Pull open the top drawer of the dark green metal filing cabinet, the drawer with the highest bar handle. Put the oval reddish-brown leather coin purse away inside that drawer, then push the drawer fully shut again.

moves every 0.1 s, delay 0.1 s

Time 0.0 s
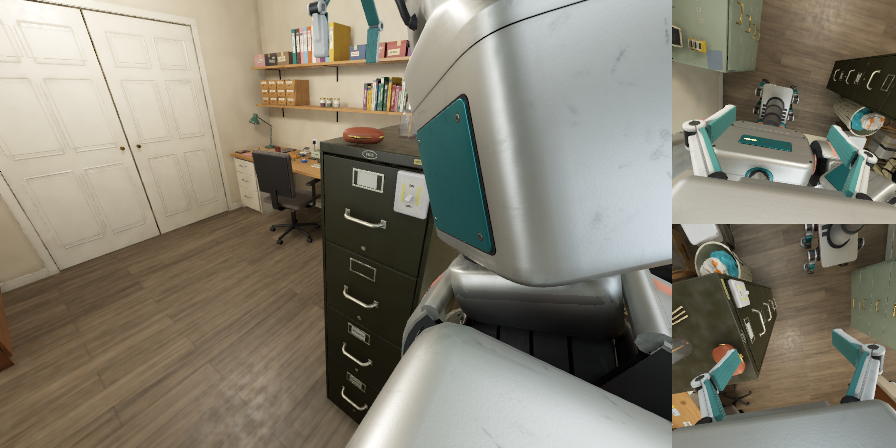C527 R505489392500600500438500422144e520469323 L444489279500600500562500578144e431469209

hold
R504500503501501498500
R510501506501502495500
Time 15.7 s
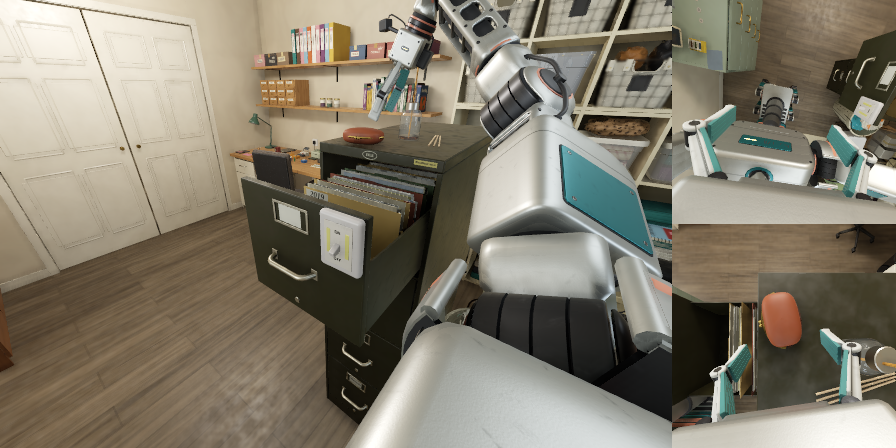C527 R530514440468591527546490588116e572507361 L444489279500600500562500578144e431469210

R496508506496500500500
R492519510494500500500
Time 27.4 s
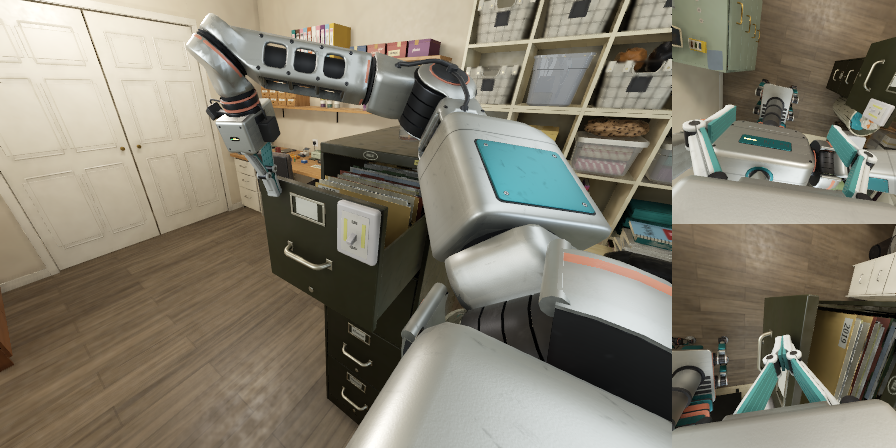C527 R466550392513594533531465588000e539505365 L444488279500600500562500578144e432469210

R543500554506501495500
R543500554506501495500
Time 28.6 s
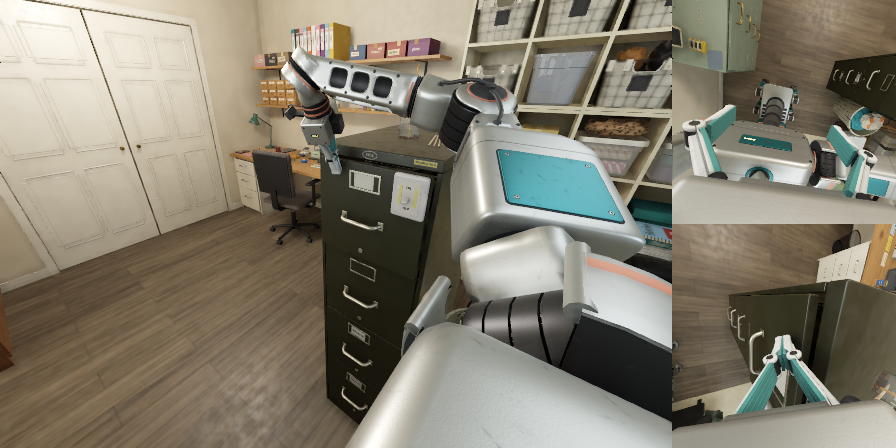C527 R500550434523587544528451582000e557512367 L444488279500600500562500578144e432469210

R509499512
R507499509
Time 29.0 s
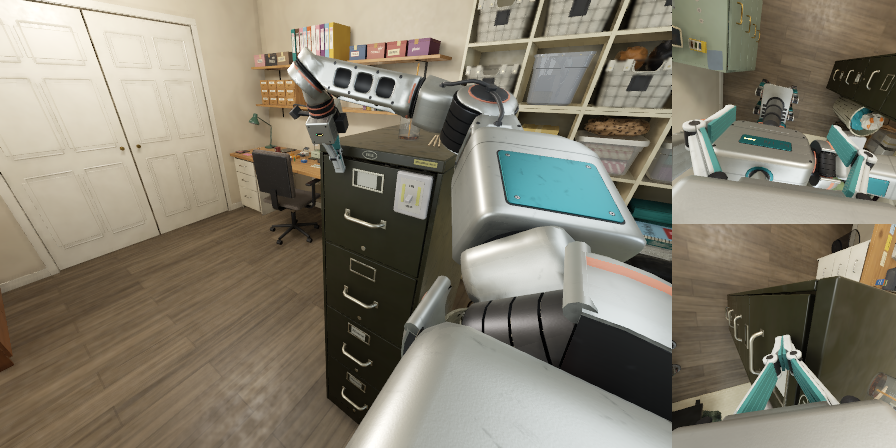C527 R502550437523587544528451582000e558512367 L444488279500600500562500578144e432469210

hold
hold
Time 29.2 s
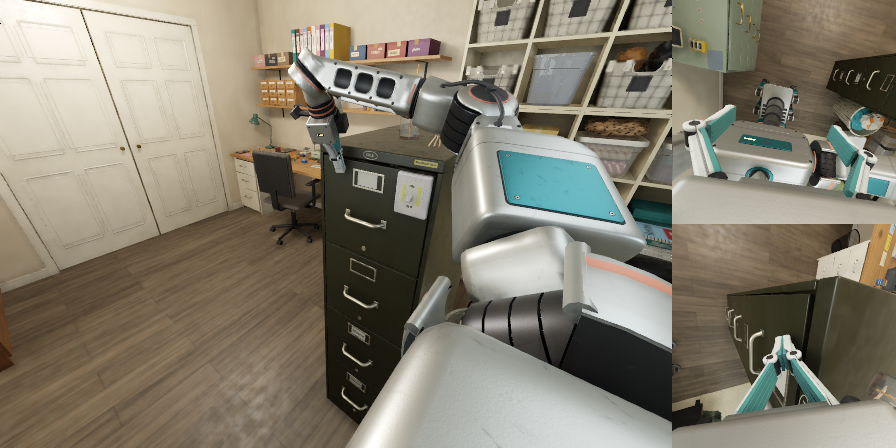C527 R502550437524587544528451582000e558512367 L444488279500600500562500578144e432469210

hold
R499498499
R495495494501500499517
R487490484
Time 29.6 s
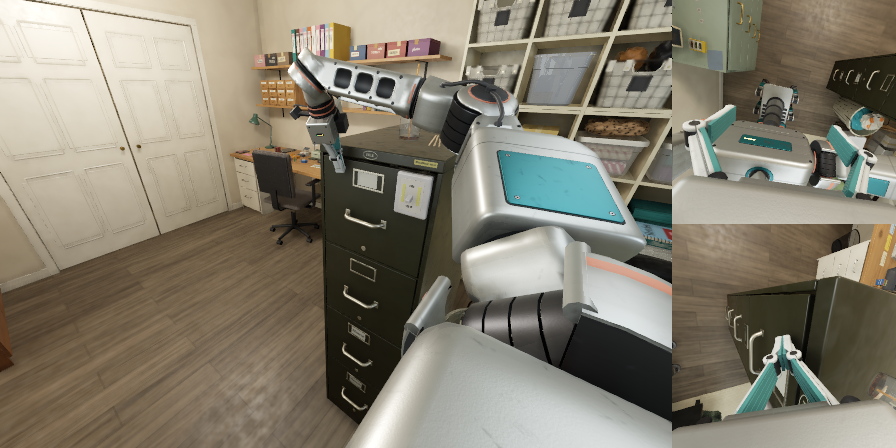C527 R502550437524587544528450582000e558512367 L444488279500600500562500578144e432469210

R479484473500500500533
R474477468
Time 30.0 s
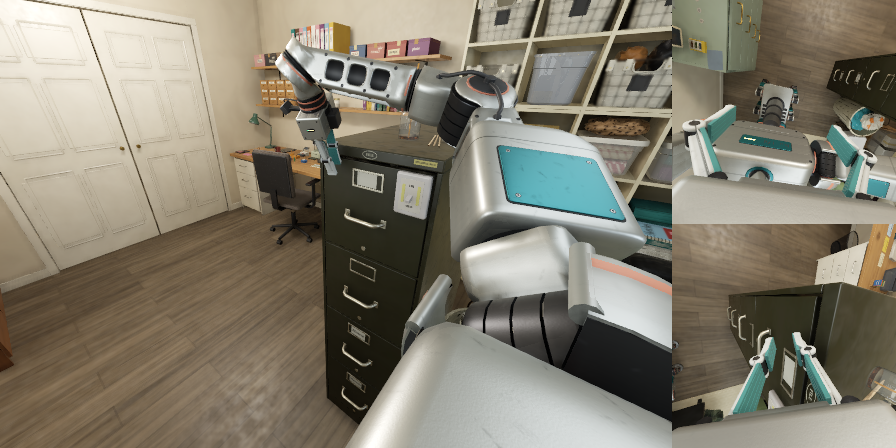C527 R496546430524586545528450582033e555508366 L444488279500600500562500578144e432469210

R487483483
R493490491
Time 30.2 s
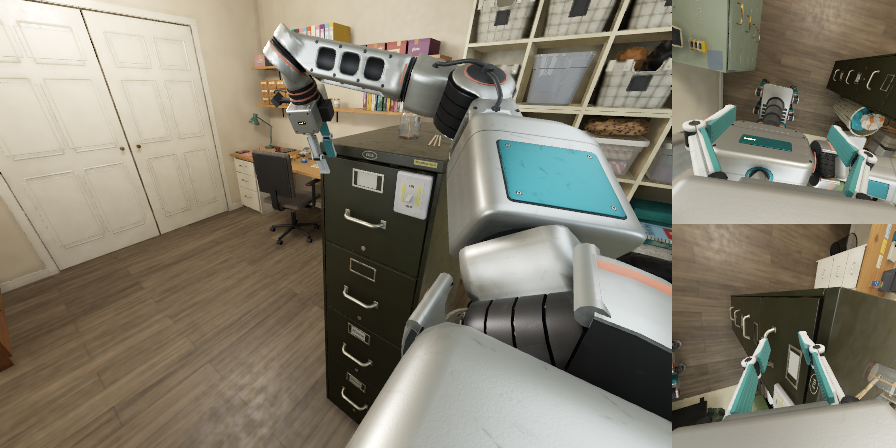C527 R492541425524586545528450582050e552505364 L444488279500600500562500578144e432469210

hold
hold
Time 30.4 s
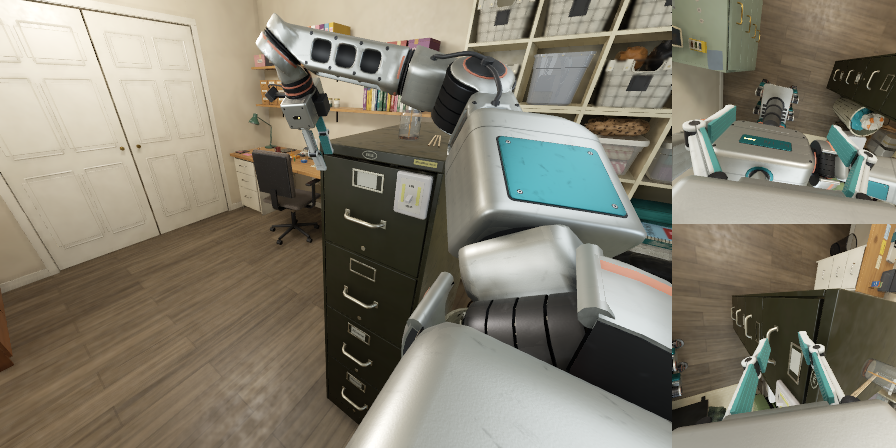C527 R491539423524586545527450582050e551503363 L444488279500600500562500578144e432468210

hold
hold
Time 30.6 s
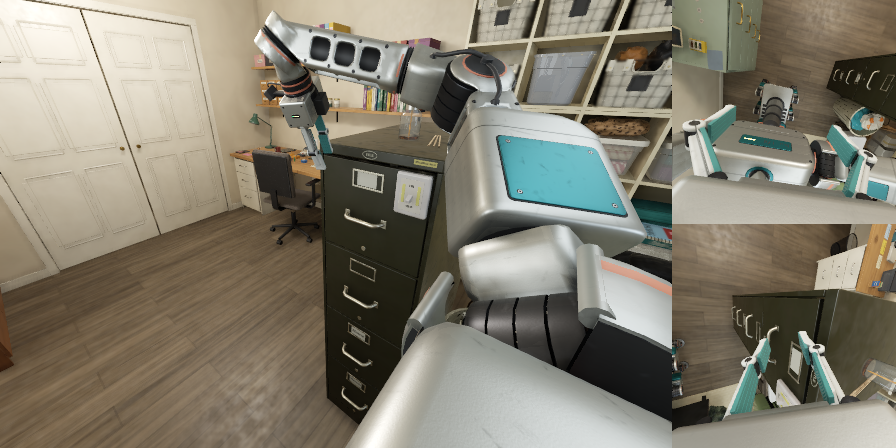C527 R491539423524586545528450582050e551503363 L444488279500600500562500578144e432469210

hold
hold
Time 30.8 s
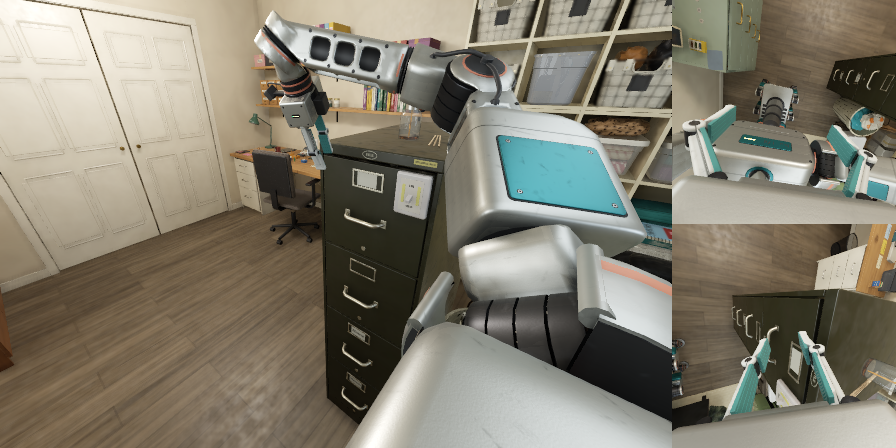C527 R491539423524586545528450582050e551503363 L444488279500600500562500578144e432469210

hold
hold
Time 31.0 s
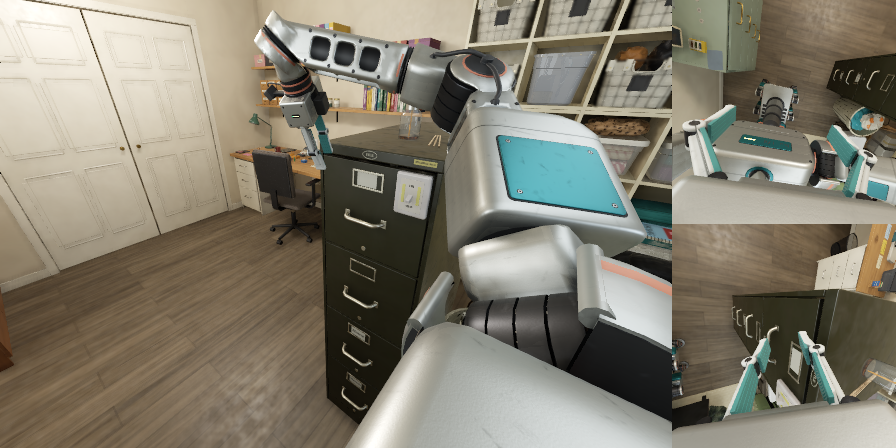C527 R491539423524586545528450582050e551503363 L444488279500600500562500578144e432469210

hold
hold
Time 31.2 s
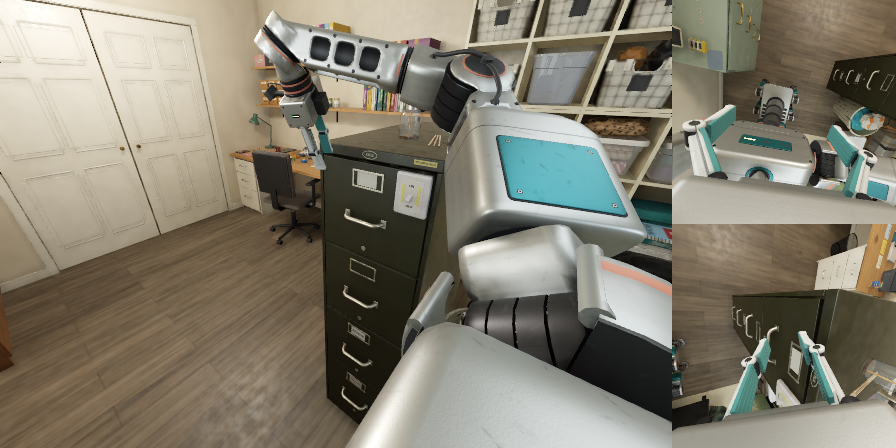C527 R491539423524586545528450582050e551503363 L444488279500600500562500578144e432469210

done
